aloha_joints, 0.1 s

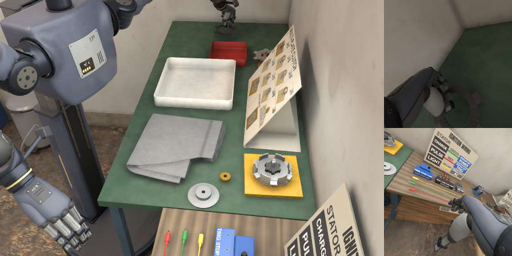R joints -3 142 -34 123 -17 4 148, 415 -447 1052, 0 0 -100, 100 0 0, 96, tips 15 -12 123, 21 106 124, 4 106 125, -13 107 122, -28 104 102. L joints 59 97 -108 45 107 -28 36, 185 912 895, 0 0 -100, -13 -99 0, 3, tips 18 -33 107, 18 -57 108, 6 -45 63, -10 -41 58, -21 -41 52. Torso joints 722. Camera 892 -688 1705, -39 65 -65, 87 49 -4
[1.022, 1.694, -1.877, 0.783, 1.868, -0.483, 0.637, 0.03, 0.018, -0.033, 0.107, 0.018, -0.057, 0.108, 0.006, -0.045, 0.063, -0.010, -0.041, 0.058, -0.021, -0.041, 0.052, -0.057, 2.482, -0.601, 2.155, -0.301, 0.067, 2.581, 1.00, 0.015, -0.012, 0.123, 0.021, 0.106, 0.124, 0.004, 0.106, 0.125, -0.013, 0.107, 0.122, -0.028, 0.104, 0.102, 0.722]

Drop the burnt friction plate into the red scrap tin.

[1.023, 1.695, -1.878, 0.784, 1.870, -0.482, 0.636, 0.00, 0.018, -0.040, 0.103, 0.020, -0.050, 0.104, 0.006, -0.045, 0.064, -0.010, -0.042, 0.057, -0.021, -0.041, 0.051, -0.056, 2.481, -0.602, 2.154, -0.301, 0.067, 2.581, 1.00, 0.015, -0.012, 0.123, 0.021, 0.106, 0.124, 0.004, 0.106, 0.125, -0.013, 0.107, 0.122, -0.028, 0.104, 0.102, 0.722]
